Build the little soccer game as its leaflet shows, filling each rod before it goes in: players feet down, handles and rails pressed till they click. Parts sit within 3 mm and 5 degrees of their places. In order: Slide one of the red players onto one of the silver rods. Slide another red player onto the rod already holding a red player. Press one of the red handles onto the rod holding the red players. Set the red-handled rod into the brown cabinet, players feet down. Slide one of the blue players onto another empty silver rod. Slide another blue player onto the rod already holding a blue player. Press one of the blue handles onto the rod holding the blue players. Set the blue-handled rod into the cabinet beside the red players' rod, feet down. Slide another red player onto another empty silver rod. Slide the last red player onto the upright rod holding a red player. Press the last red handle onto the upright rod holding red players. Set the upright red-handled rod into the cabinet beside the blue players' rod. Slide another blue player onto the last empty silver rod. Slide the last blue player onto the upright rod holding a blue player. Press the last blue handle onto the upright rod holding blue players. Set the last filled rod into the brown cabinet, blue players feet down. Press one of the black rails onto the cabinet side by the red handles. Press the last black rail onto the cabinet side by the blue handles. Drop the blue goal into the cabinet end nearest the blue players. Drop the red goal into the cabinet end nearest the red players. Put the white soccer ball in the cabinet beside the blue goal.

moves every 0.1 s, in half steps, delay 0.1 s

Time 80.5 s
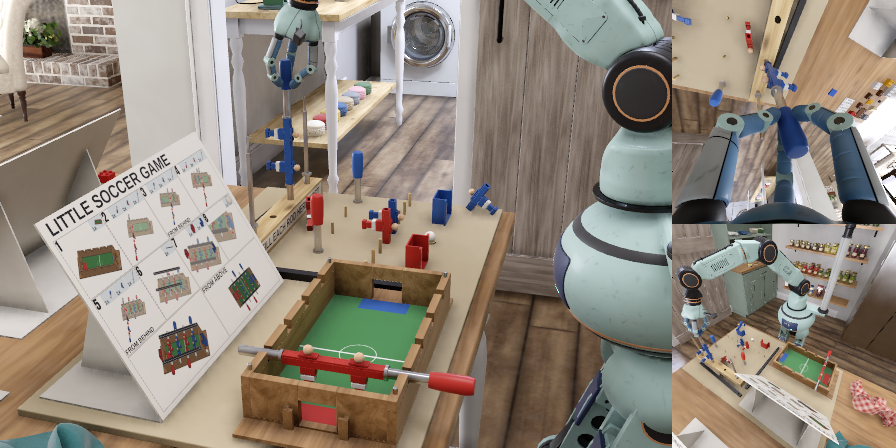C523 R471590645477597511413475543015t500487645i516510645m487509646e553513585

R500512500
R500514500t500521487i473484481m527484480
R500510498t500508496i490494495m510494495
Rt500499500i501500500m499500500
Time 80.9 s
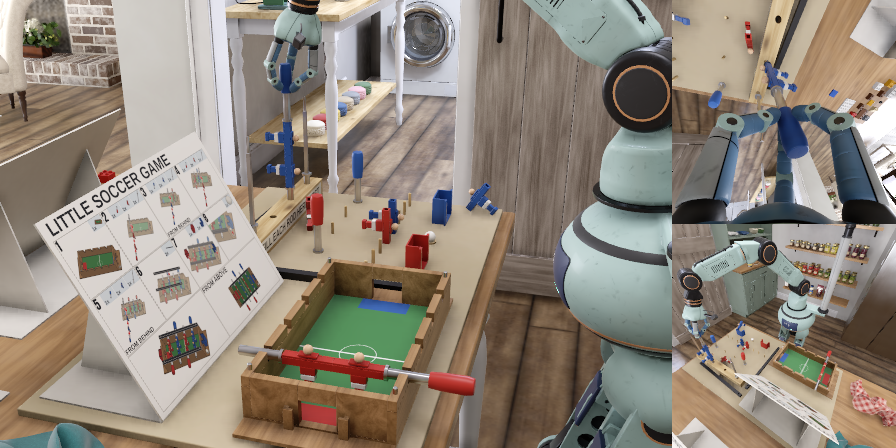C523 R471592645477597511413475543016t500487645i516510646m487509646e552513585

R505494497t500497500i502502500m498502500
R511488497t500496500i504502500m496502500
R521474491t500485500i511506500m489506500
R531462485501502502500t500490500i507504500m493503500
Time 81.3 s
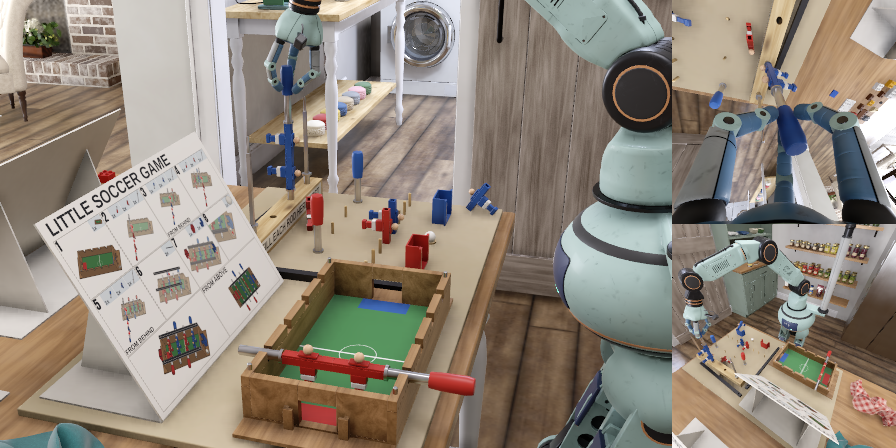C523 R472591645477597511413475543022t500484646i519511646m484510646e553512585

R534466482505510505500t500491500i506503500m493503500
R534478480510520509500i500500501m497501500
R532496479513528514500
R529510483514532520500i499499500
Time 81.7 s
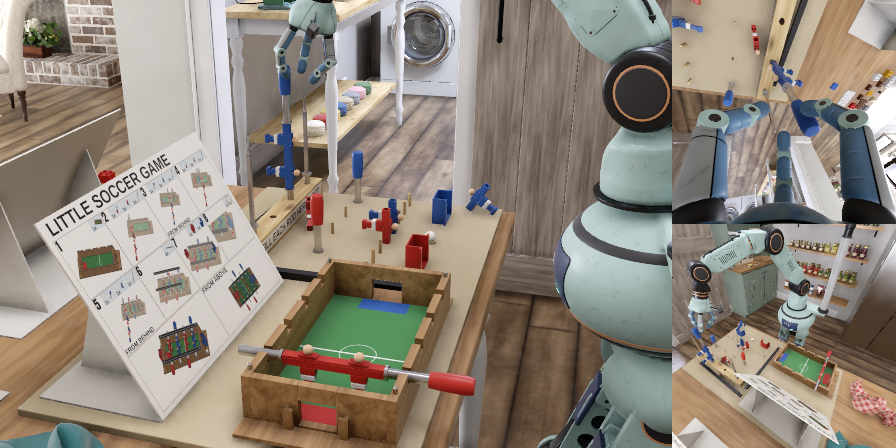C523 R479585641474595517418469548042t500472646i526515646m475514646e561501578

R525524490513534524500t500500501
R520532493510532527500
R516536496507530529500
R511538497506528533500
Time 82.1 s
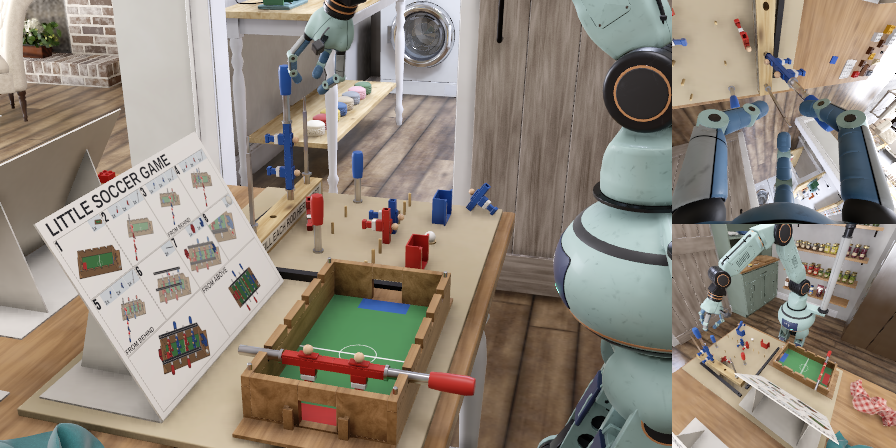C523 R484589639464588533438452562042t500471647i525514646m475514646e567494571

R509538498501524535500
R508540500499524537500
R507538506495522538500
R503540505492520541500
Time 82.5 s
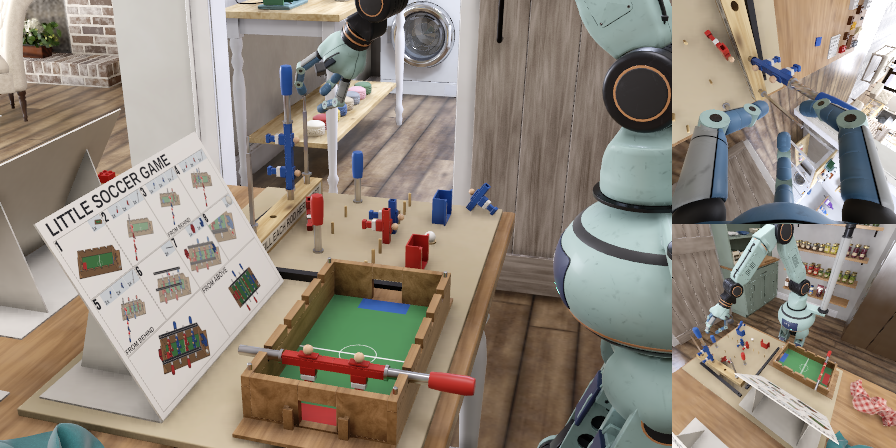C523 R486598640449574543470438572042t500471647i525514646m475514646e568494572

R501540502487516544500
R501540502482516545500
R501538504480514545500
R499538506478512546500
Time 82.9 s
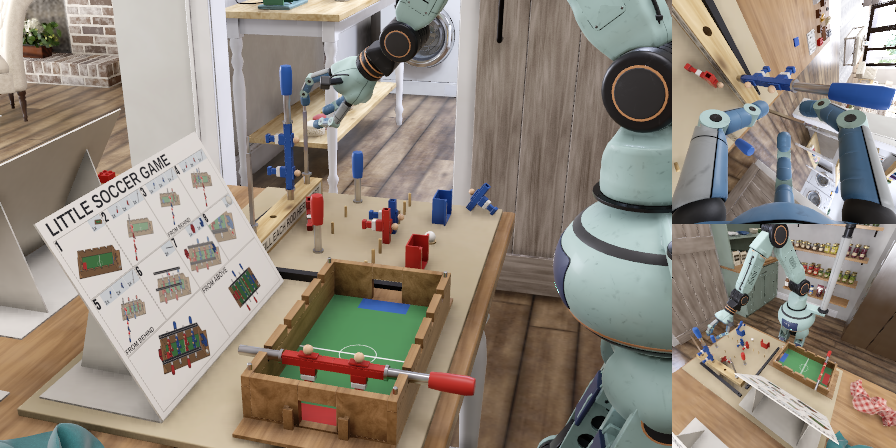C523 R486605640434562543496440580042t500471647i525514646m475514646e566497577

R498538508474510547500
R496538507471508548500
R496538507469506548500
R494536507467504547500
